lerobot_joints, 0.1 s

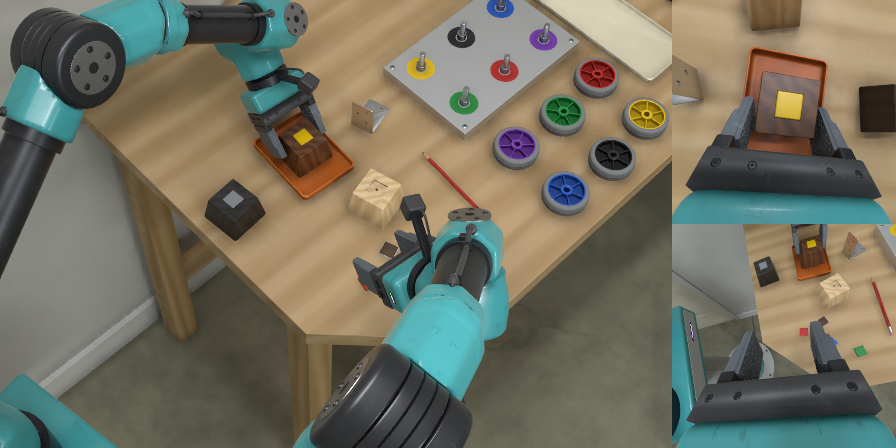R joints -3 19 113 49 44 71, 520 -141 201, 21 78 -59, 96 -27 -1, 60. L joints -1 53 74 23 65 67, 694 149 35, -16 -64 -75, -97 25 0, 68. Camera -90 -504 1461, 42 30 -86, 60 -80 1
{"right_j1.pos": -2.9, "right_j2.pos": 19.2, "right_j3.pos": 112.9, "right_j4.pos": 49.4, "right_j5.pos": 43.6, "right_j6.pos": 70.8, "right_grip.pos": 64, "left_j1.pos": -1.2, "left_j2.pos": 53.1, "left_j3.pos": 73.7, "left_j4.pos": 22.9, "left_j5.pos": 64.6, "left_j6.pos": 66.6, "left_grip.pos": 72}

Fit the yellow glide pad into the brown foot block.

{"right_j1.pos": -2.9, "right_j2.pos": 19.2, "right_j3.pos": 112.9, "right_j4.pos": 49.4, "right_j5.pos": 43.6, "right_j6.pos": 70.8, "right_grip.pos": 64, "left_j1.pos": -1.0, "left_j2.pos": 53.5, "left_j3.pos": 73.9, "left_j4.pos": 23.0, "left_j5.pos": 64.0, "left_j6.pos": 66.5, "left_grip.pos": 61}
